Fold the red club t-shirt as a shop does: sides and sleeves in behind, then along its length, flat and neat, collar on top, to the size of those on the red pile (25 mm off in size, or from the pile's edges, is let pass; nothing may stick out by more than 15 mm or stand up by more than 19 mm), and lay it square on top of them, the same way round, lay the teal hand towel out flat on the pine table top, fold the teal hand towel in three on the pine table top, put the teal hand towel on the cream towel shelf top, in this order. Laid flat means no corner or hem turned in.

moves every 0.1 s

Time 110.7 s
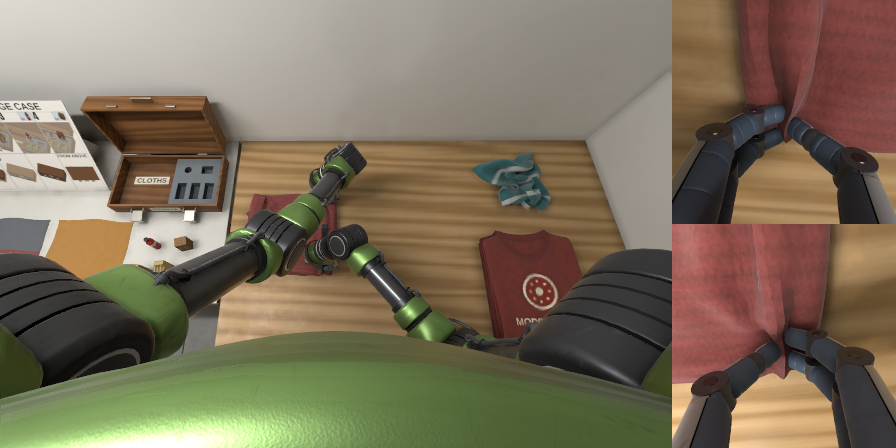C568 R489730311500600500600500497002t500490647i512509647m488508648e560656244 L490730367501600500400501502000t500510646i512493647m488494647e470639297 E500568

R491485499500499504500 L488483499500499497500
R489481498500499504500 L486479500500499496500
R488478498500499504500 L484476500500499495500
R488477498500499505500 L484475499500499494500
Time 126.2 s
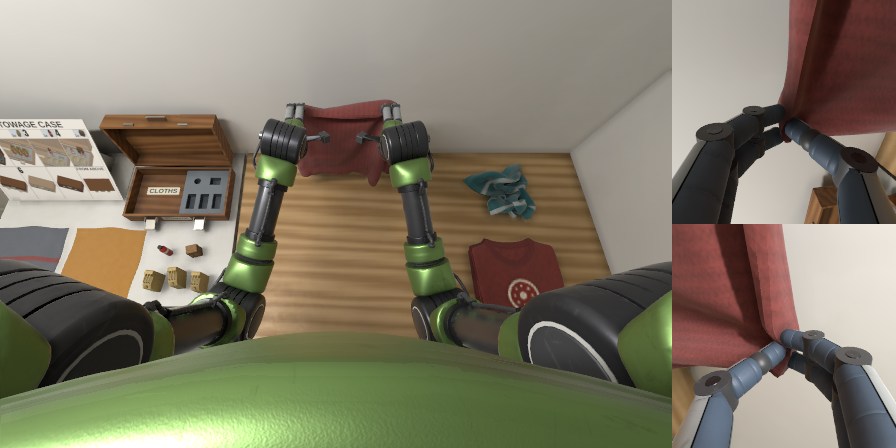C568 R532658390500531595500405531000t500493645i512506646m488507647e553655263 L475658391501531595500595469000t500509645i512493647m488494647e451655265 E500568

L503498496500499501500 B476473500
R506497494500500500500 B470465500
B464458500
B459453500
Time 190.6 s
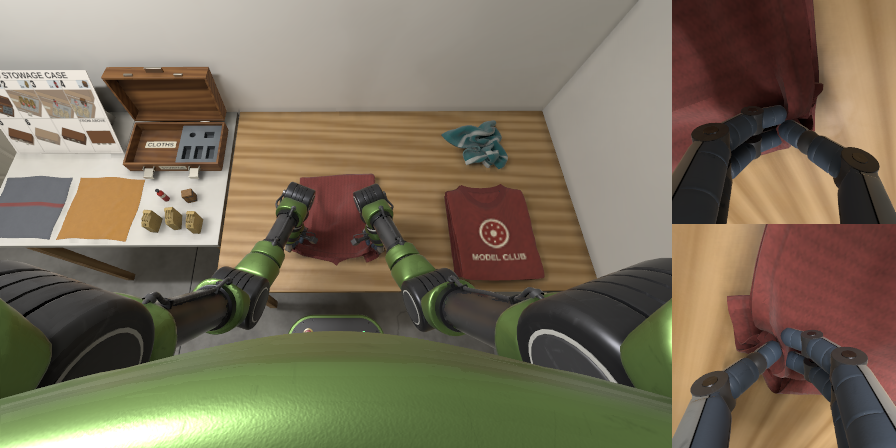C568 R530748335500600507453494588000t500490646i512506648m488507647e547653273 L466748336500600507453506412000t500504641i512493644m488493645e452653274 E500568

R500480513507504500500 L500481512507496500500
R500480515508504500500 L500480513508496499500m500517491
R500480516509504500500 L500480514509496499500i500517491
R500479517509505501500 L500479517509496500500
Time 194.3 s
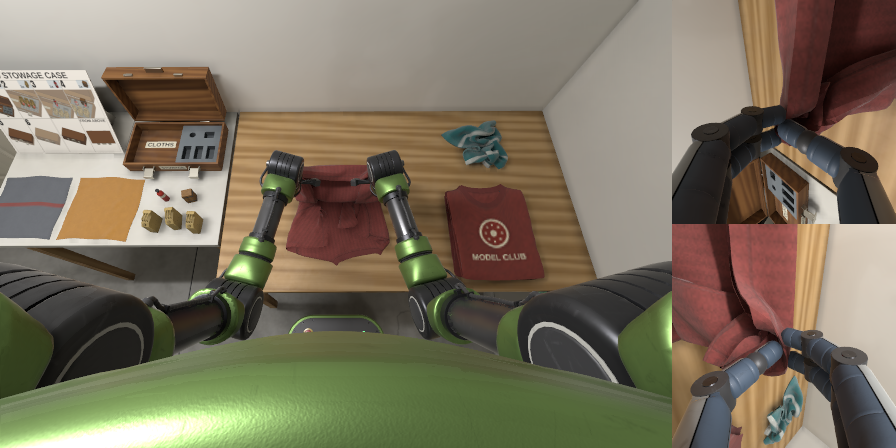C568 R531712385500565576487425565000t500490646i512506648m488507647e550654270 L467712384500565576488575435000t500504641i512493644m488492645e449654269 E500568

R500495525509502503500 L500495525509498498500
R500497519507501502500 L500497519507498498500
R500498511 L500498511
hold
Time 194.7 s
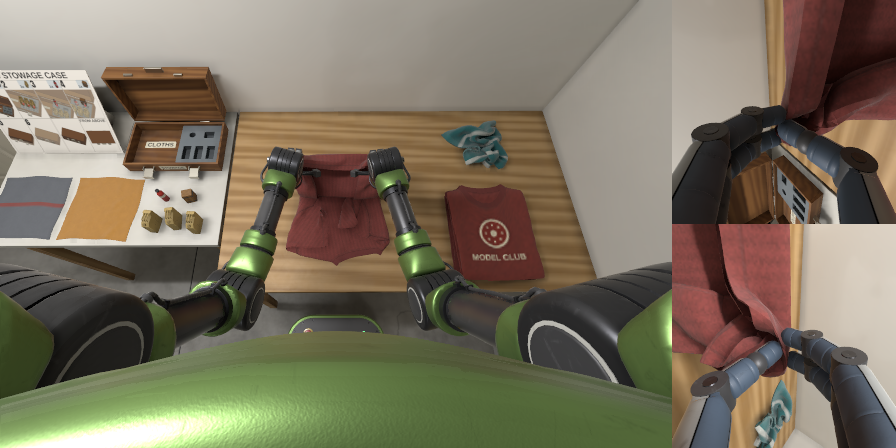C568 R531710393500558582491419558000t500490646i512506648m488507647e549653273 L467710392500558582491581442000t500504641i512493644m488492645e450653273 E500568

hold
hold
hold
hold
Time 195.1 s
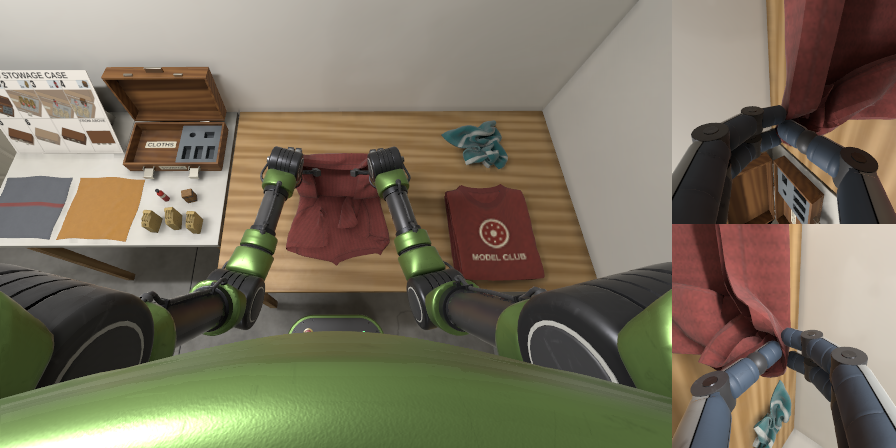C568 R531710393500558582491419557000t500490646i512506648m488507647e549653274 L467710393500558582492581443000t500504641i512493644m488492645e450653273 E500568

hold
hold
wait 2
B505500500
B514500500
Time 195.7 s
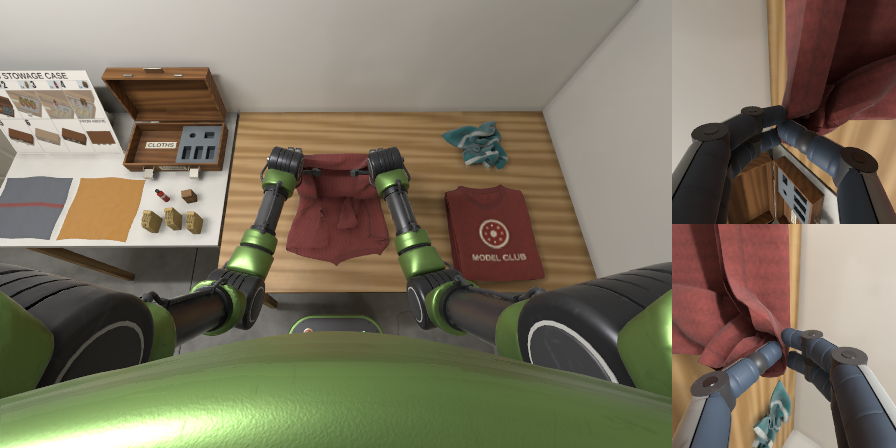C568 R531710393500557582491418557000t500490646i512506648m488507647e549653274 L467710393500557582492582443000t500504641i512493644m488492645e450653274 E500568

B526500500
B535500499
B543499499
B549499499
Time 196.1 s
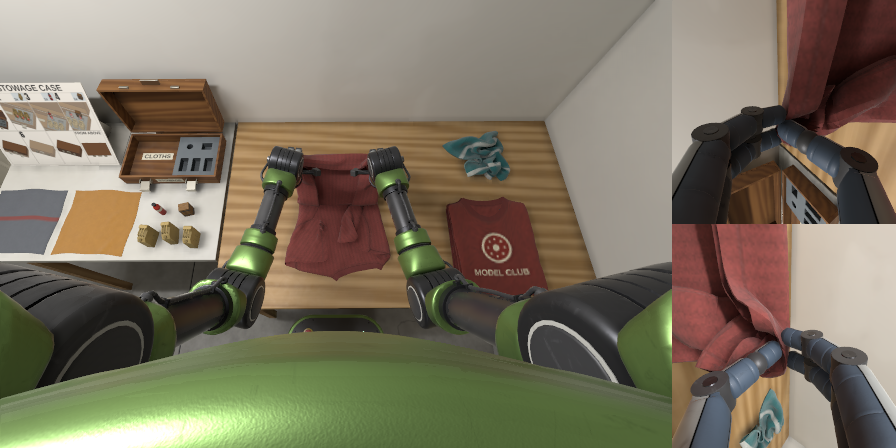C568 R531710394500558582491419557000t500490646i512506648m488507647e550653272 L467710393500558582492581443000t500504641i512493644m488492645e450653272 E500568

B552499500
B552500500
B550500500
B546500499
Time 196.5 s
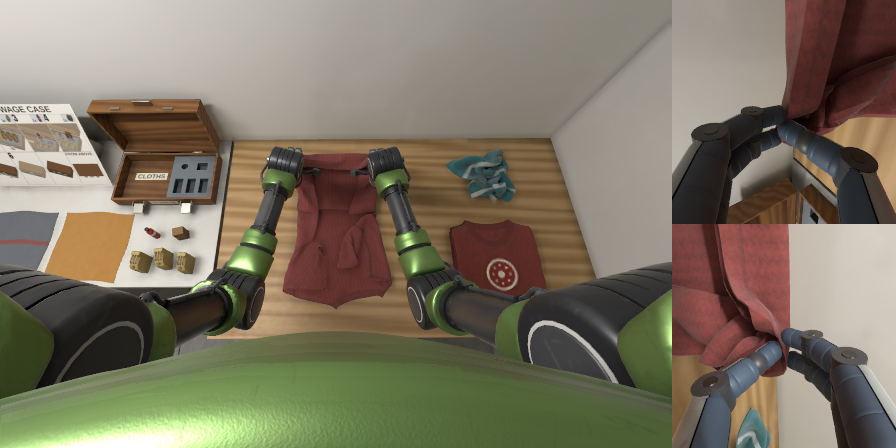C568 R531710392500558582491419557000t500490646i512506648m488507647e549653270 L467710392500558582492581442000t500504641i512493644m488492645e450653270 E500568

B540499499
B532499500
B522500500
B511500500
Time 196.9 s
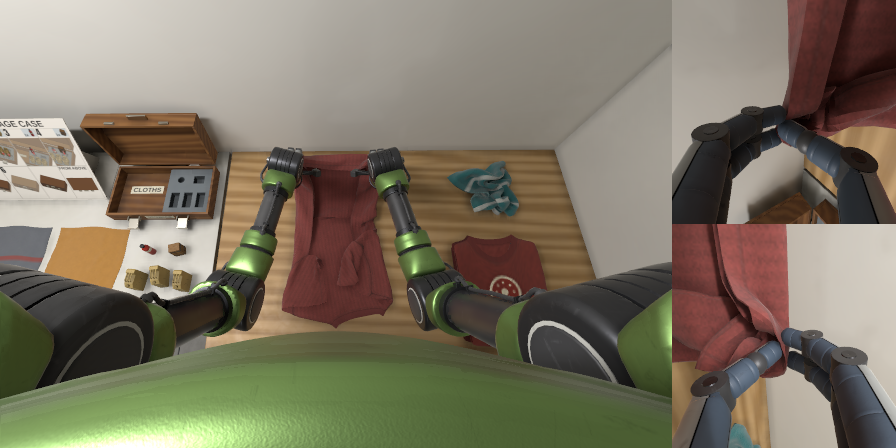C568 R531711391500558582491419558000t500490646i512506648m488507647e549653270 L467711391500558581492581442000t500504641i512493644m488492645e450653270 E500568

hold
hold
hold
hold
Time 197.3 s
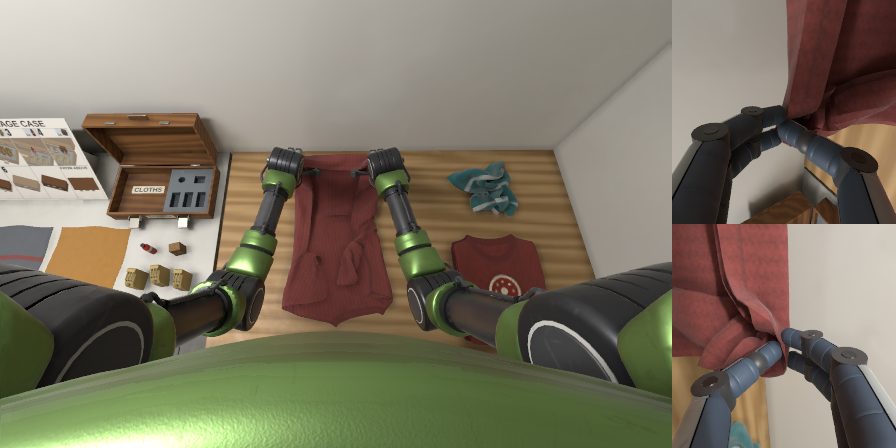C568 R531710393500557582491418557000t500490646i512506648m488507647e550653274 L467710393500557582492582443000t500504641i512493644m488492645e450653274 E500568

hold
hold
hold
hold
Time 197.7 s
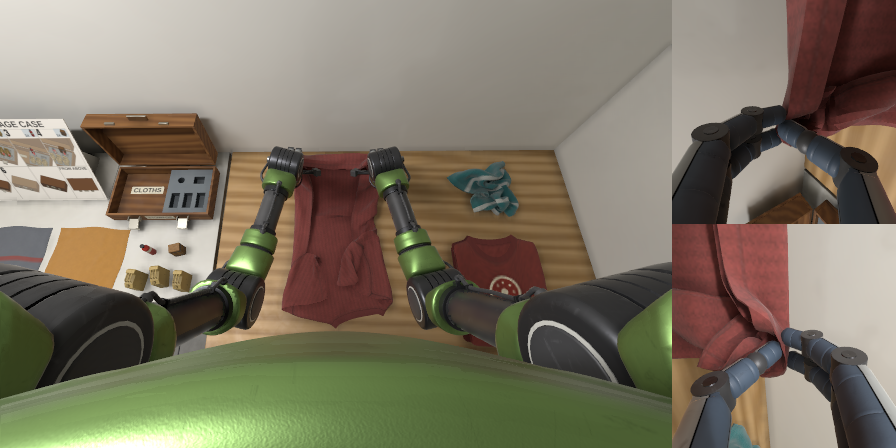C568 R531711393500558582491419557000t500490646i512506648m488507647e549653273 L467711392500558582492581442000t500504641i512493644m488492645e450653272 E500568

hold
hold
hold
hold
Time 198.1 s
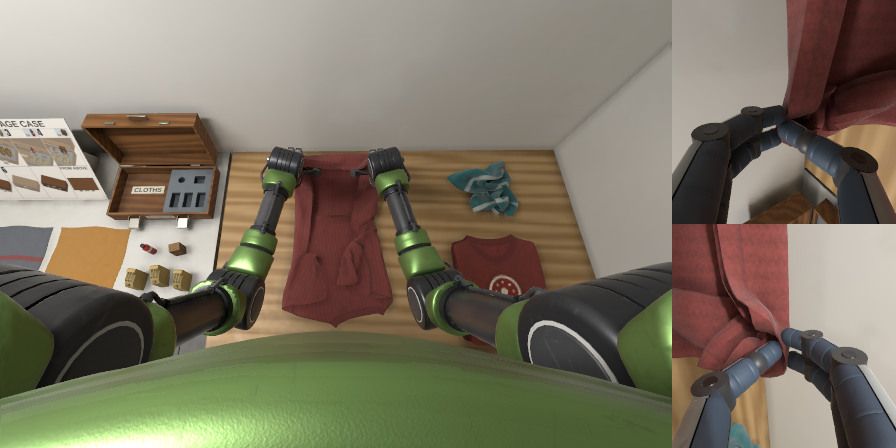C568 R531710393500558582491419557000t500490646i512506648m488507647e549653274 L467710393500558582492581443000t500504641i512493644m488492645e450653273 E500568

hold
hold
hold
R500499498 L500499498
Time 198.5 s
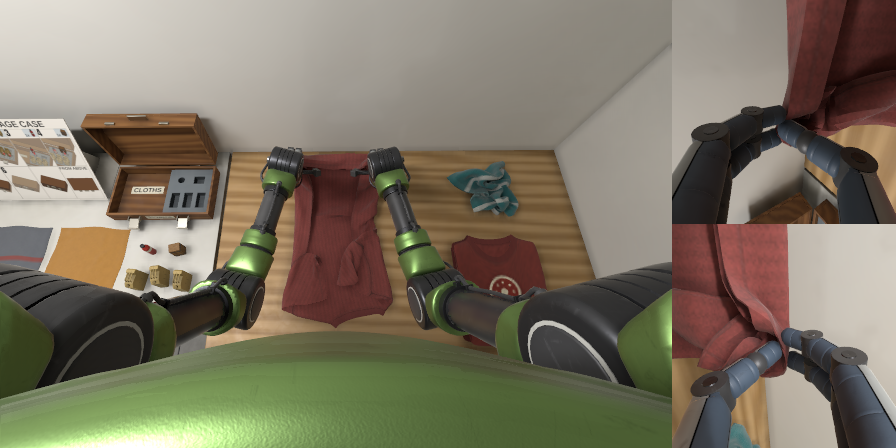C568 R531710393500558582491419557000t500490646i512506648m488507647e549653273 L467710393500558582492581442000t500504641i512493644m488492645e450653273 E500568

R500504498e500505501 L500504498e500505501
R500512499e500513502 L500512499e500513502
R500522499e500521502 L500522499e500521502
R500529500e500525502 L500529500e500524502
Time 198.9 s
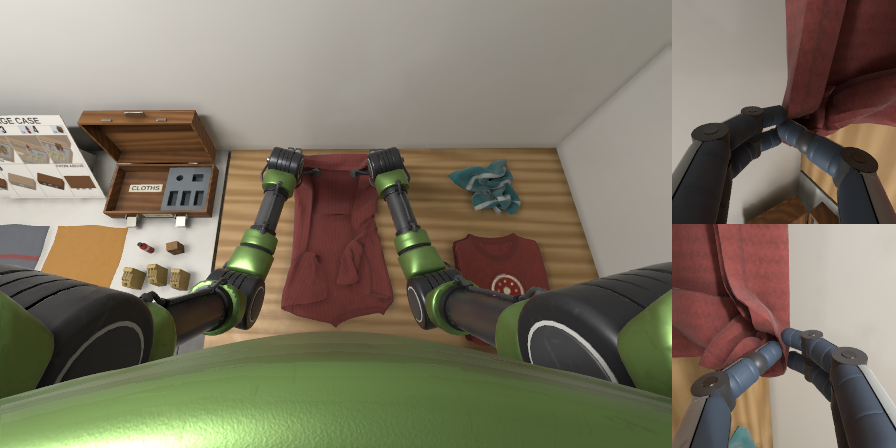C568 R531711393500558582491419557000t500490646i512506648m488507647e549652274 L467711393500558582492581442000t500504641i512493644m488492645e450652273 E500568

R500530499e500525502 L500530499e500525502
R500527499e500525502 L500527499e500525502
R500524499e500525501 L500524498e500525501
R500524498e500525501 L500524498e500525501
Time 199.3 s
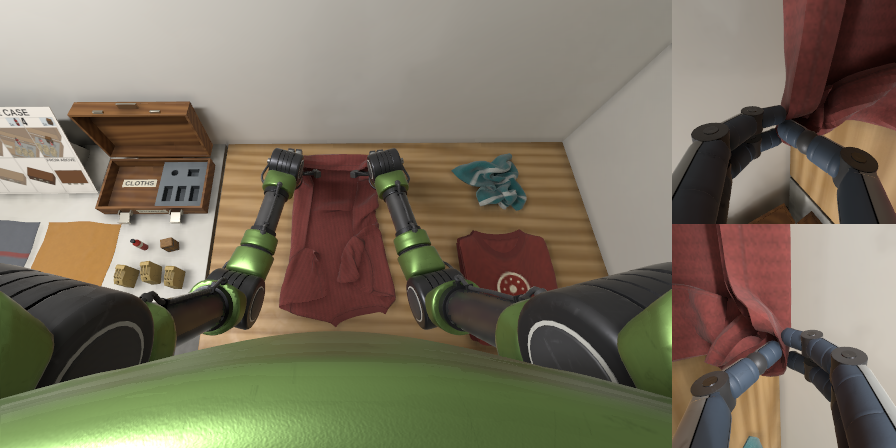C568 R531712393500558582491419557000t500490646i512506648m488507647e549652274 L467712392500558582492581443000t500504641i512493644m488492645e450652273 E500568

R500520499e500525501 L500520499e500525501
R500513499e500520501 L500513499e500520501
hold
R500500499 L500500499
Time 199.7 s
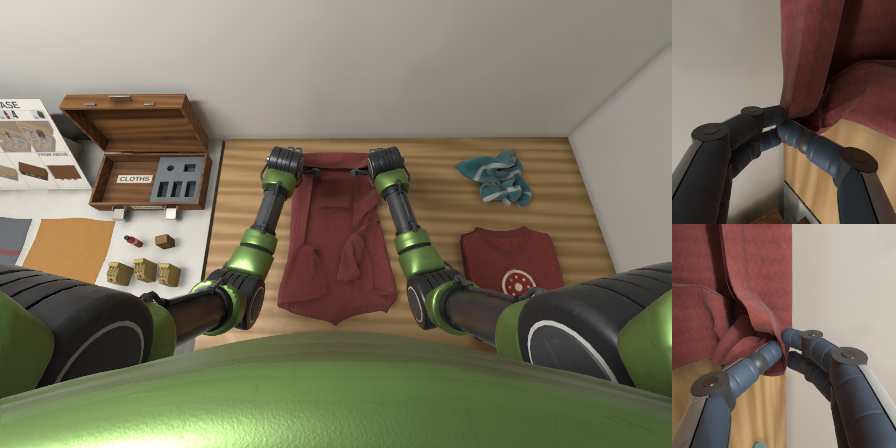C568 R531710393500558582491419557000t500490646i512506648m488507647e549653273 L467710392500558582492581442000t500504641i512493644m488492645e450653273 E500568

hold
hold
hold
hold
R500501503 L499501503
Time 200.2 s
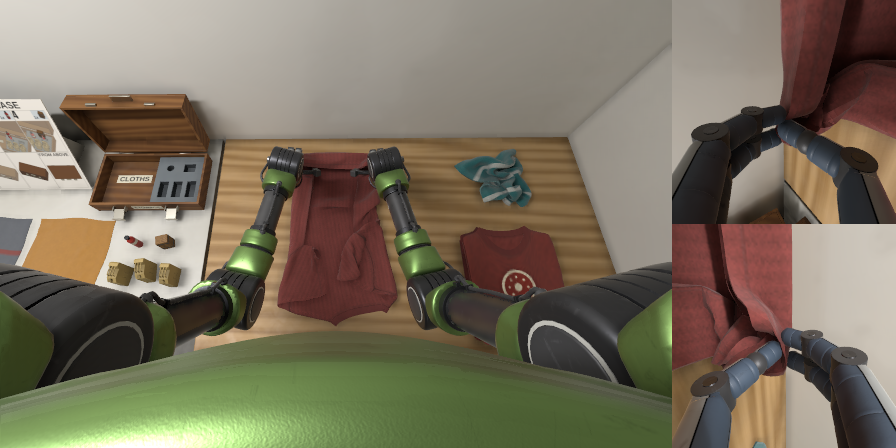C568 R531710393500558582491419557000t500490646i512506648m488507647e549653274 L467710393500558582492581443000t500504641i512493644m488492645e450653273 E500568

R500502508 L499502508
R499504514500500501500 L498505514
R498506519500501501500 L498507519500499499500
R498510522500501501500 L498510522
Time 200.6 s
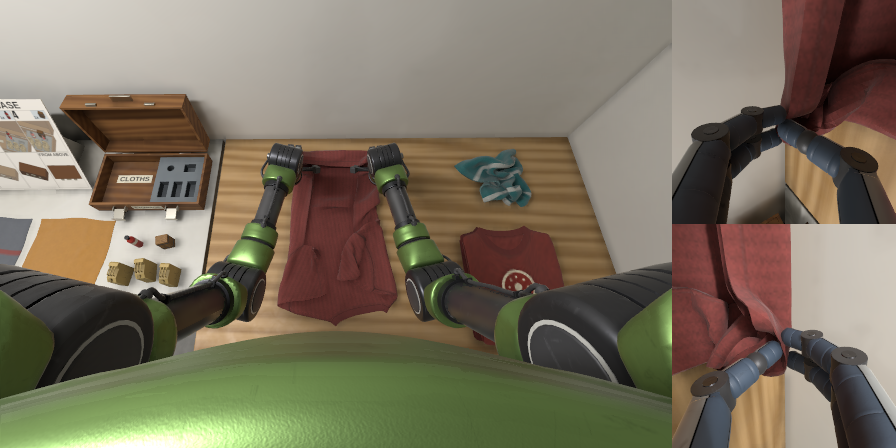C568 R531712397499558582491419557000t500490646i512506648m488507647e549652278 L466712397499558582492581442000t500504641i512493644m488492645e451652278 E500568

R498511524501501502500 L498511524500499498500
R499513524500501502500 L499513524500499498500
R500514523500501502500 L499513523501498498500
R500515522500502502500 L500515522501498498500
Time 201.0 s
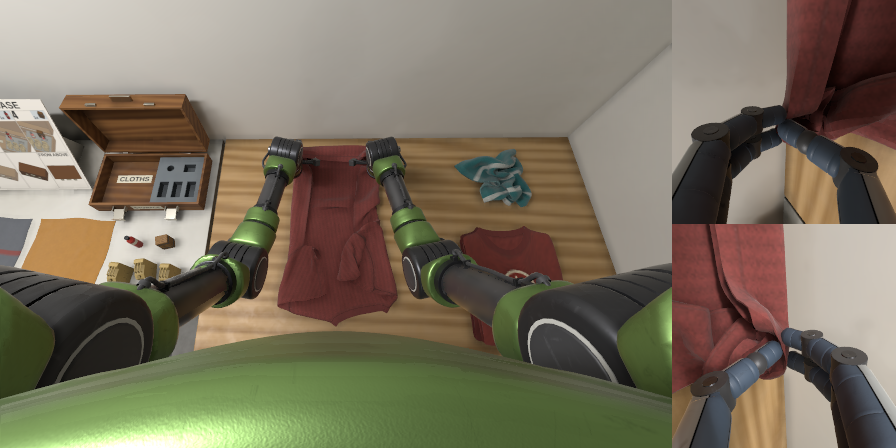C568 R530717406499557582494418557000t500490646i512506648m488507647e547648288 L466717406499557582495582443000t500504641i512493644m488492645e452648287 E500568

R500517521500502503500 L500517521500498498500
R500517519500502503500 L500517519500498497500
R500516517 L500516516
R500513512500501502500 L500513512500499498500
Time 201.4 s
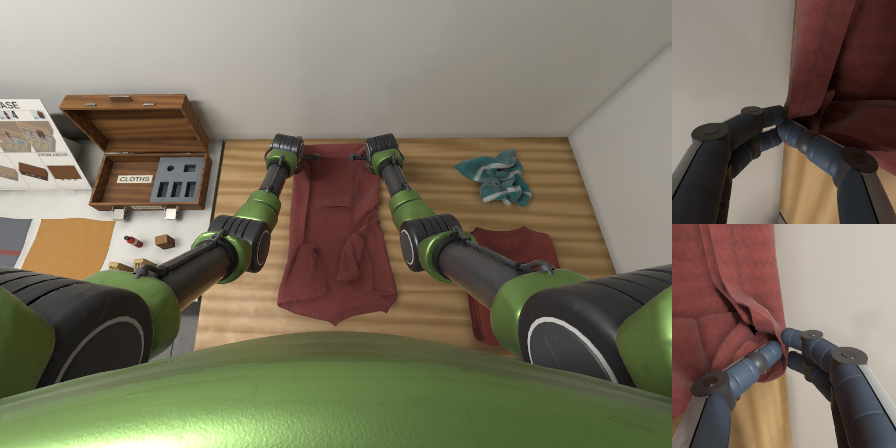C568 R530723413499557582498418557000t500490646i512506648m488507647e545641300 L466723413499557582499582443000t500504641i512493644m488492645e453642298 E500568

R500510508500501502500 L500510508500499498500
R500505503 L499505504
R500501501
hold
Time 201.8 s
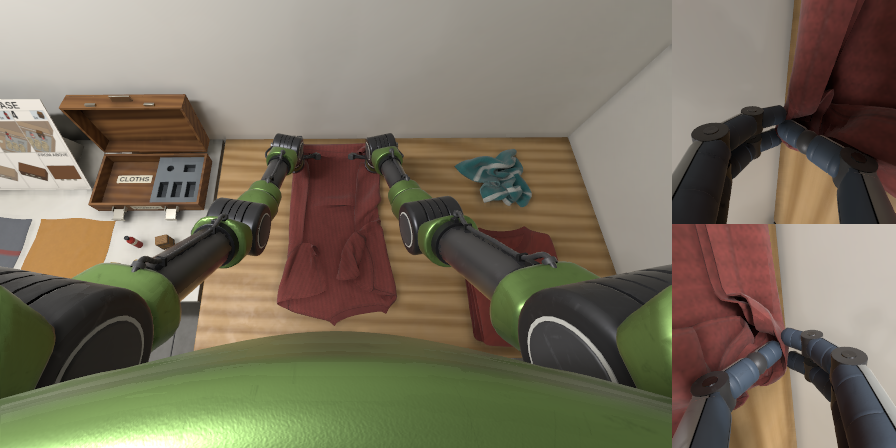C568 R530726416499557582499418557000t500490646i512506648m488507647e544637305 L466726415499557582501582443000t500504641i512493644m488492645e454638304 E500568

hold
hold
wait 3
Rt500529483i500478487m500478488 Lt500485492i500515493m500515493
Rt500514492i500492494m500492494 Lt500497498i500504497m500505497
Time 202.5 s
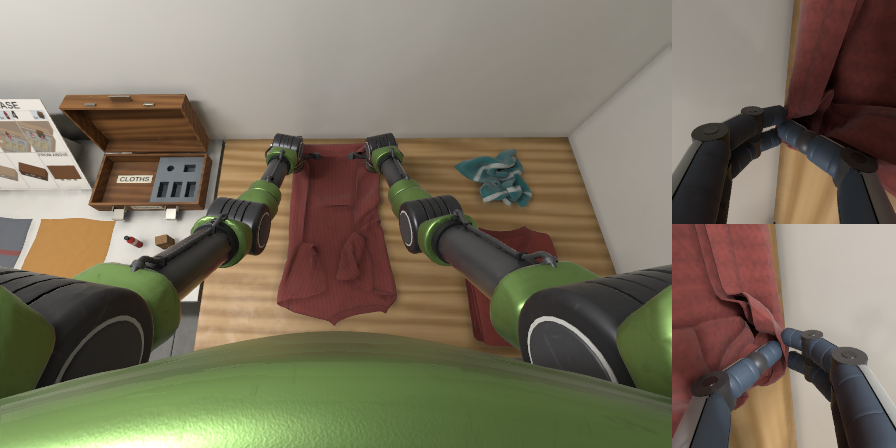C568 R530726416499557582499418557000t500490646i512506648m488507647e544637306 L466726415499557582501582443000t500504641i512493645m488492645e454638304 E500568

Rt500496498i500508498m500507498 Lt500512504i500491501m500492501
Rt500489500i500513499m500513500 Lt500517505i500487502m500488502
Rt500487501i500513500m500514501 Lt500518505i500486502m500487502
Rm500509501 Lt500509502i500492501m500493501
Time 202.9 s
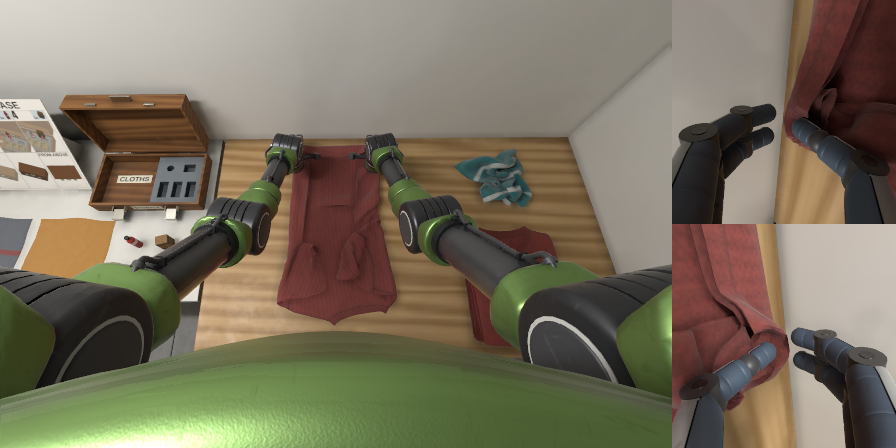C568 R530726416499557582500418557013t500484645i512515646m488515646e544637306 L466726415499557582501582443014t500516645i512485646m488484646e454638304 E500568

Rt500496500i500503500m500503500 Li500497500
hold
Rm500499500
hold
R500498499501500500500 L500498499
L500498500501500500500
R500497500502500500500
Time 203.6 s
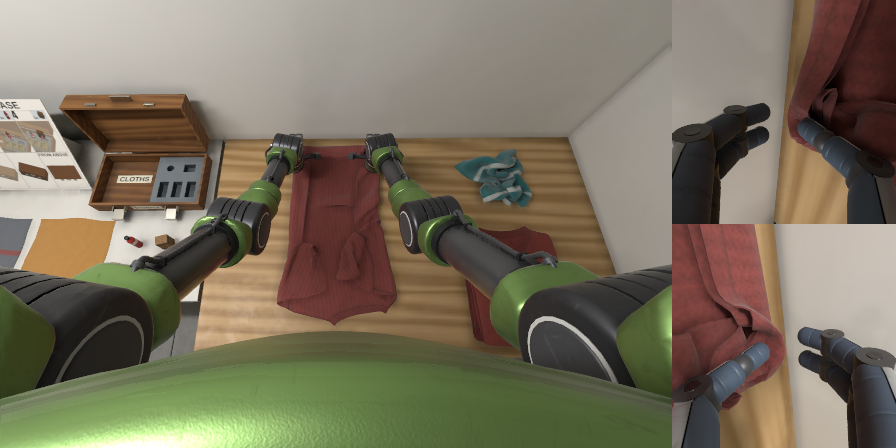C568 R530726416499557582500418557024t500479645i512520646m488520647e544637305 L466726416499557582501582443024t500521646i512480646m488480647e454638304 E500568

L500498500502500500500
R500497502502500500500 L500497502503500500500
R500497504503500500500t500501500 L500496504504500500500
R500496507505500500500 L500496507504500500500
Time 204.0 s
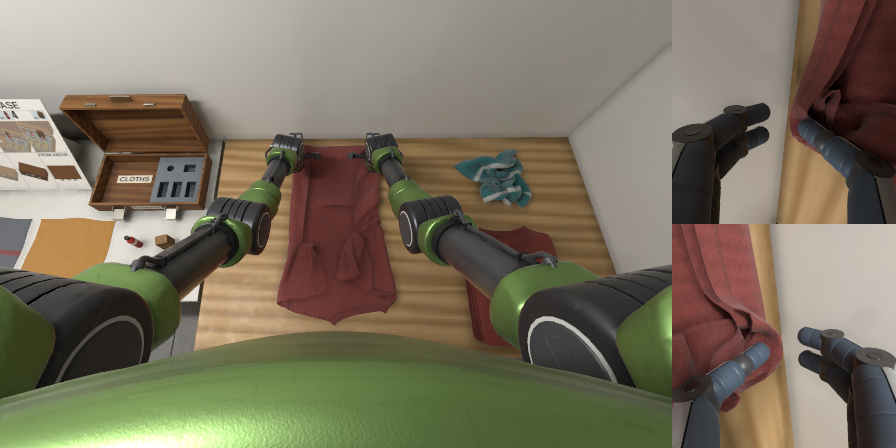C568 R530725417499555584500416555024t500479645i512520646m488520647e544637306 L466725417499554584501584446024t500521646i512480646m488480647e454637305 E500568

R500496509506500500500 L500495509505500500500
R500495510506500500500 L500495510506500500500
R501494509505500500500 L500494509506500500500
R501492506504500500500 L500493506
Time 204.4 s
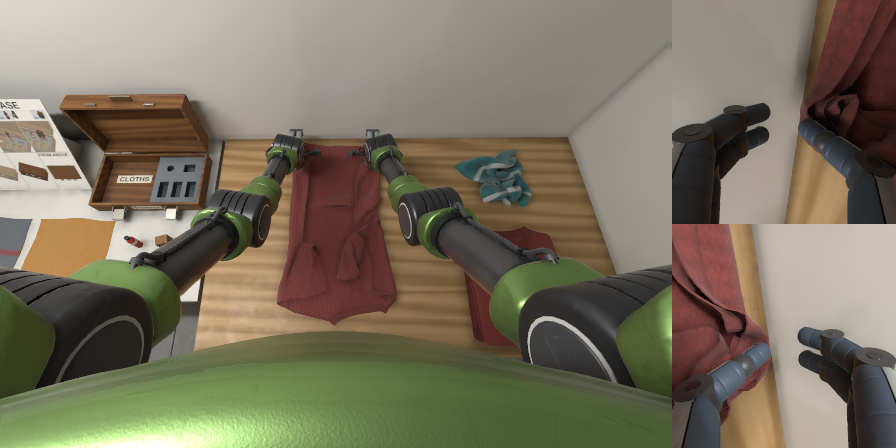C568 R530724421499549587500413549024t500479645i512520646m488520647e544634309 L466724420499549587500587451024t500521646i512480646m488480647e454635308 E500568

R500491502 L500490503503500500500
R500487500502500500500 L500487500
R500483498 L500483498
R500480497 L500480498
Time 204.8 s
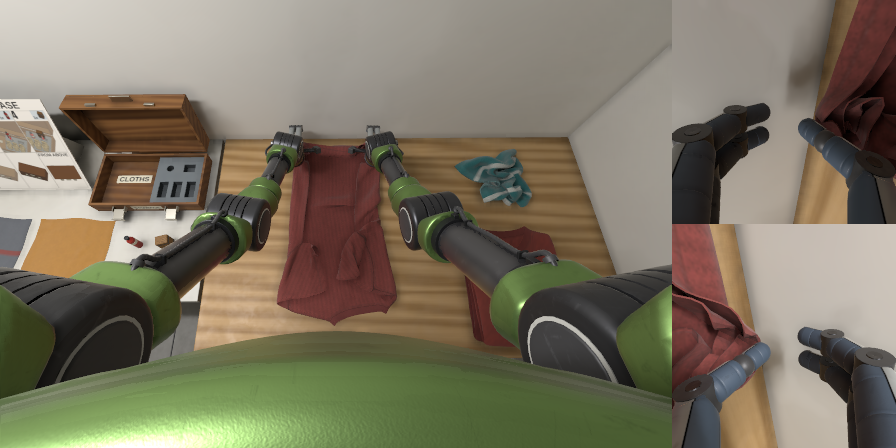C568 R530720422499547588500412547024t500479645i512520646m488520647e544637306 L466720422499547588500588453024t500521646i512480646m488480647e454637305 E500568

R500478497 L500478497
R500479497500500500500 L500479496
R500481496 L500481496
R500484492499500499500 L500484492499500501500
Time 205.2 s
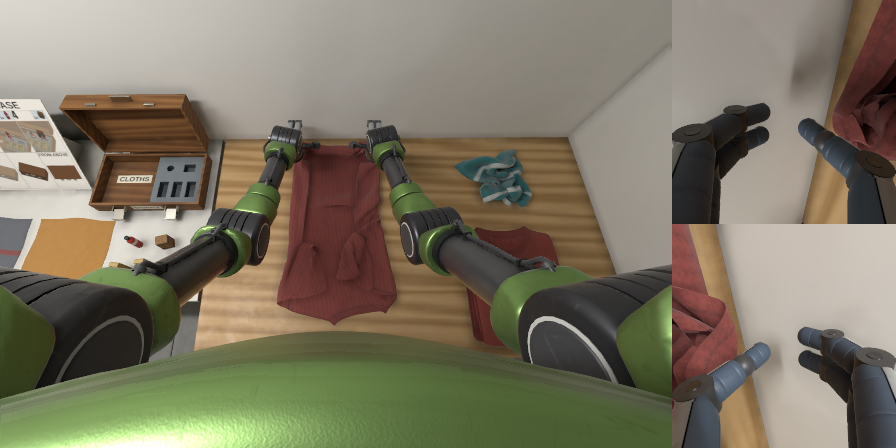C568 R530713421499547588500412547024t500479645i512520646m488520647e545641301 L466713421499547588500588453024t500521646i512480646m488480647e453641300 E500568

R500484486498499498500 L500484486498501502500
R500486479496499498500 L501486479496501503500
R500486473495498497500 L501486473495502503500
R500488470495498497500 L502488470495502503500
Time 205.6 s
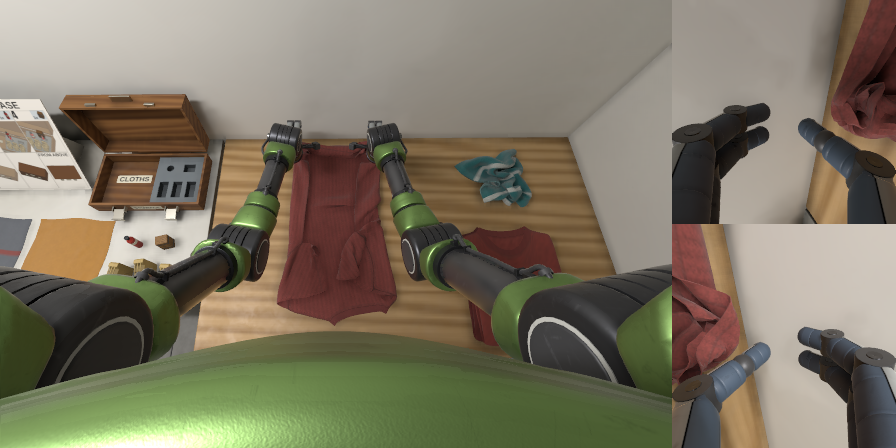C568 R530708415499551586497414551024t500479645i512520646m488520647e546645293 L466708415499551586497586449024t500521646i512480646m488480647e452645292 E500568

R501490468495498496500 L501489468494502503500
R501492471495498497500 L501492471495502503500
R500494476495498497500 L501494476495502503500
R500496484 L501497483
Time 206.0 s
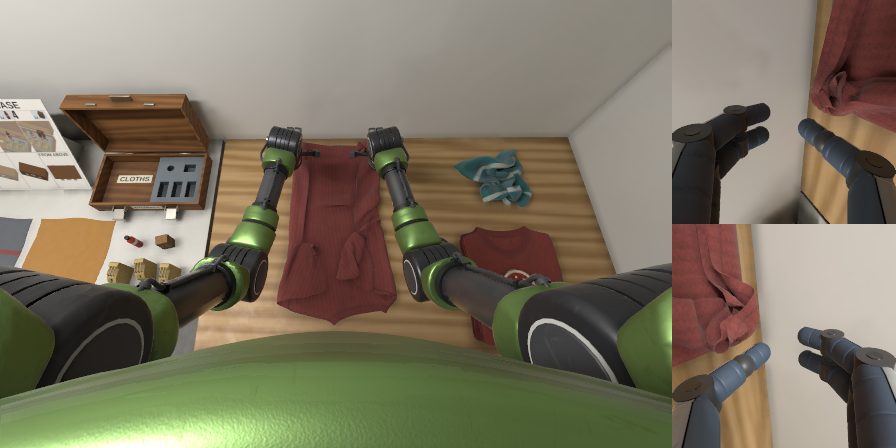C568 R530706406499556583492417556024t500479645i512520646m488520647e547649285 L466706405500556583493582444024t500521646i512480646m488480647e452649284 E500568

hold
R500499496
hold
hold
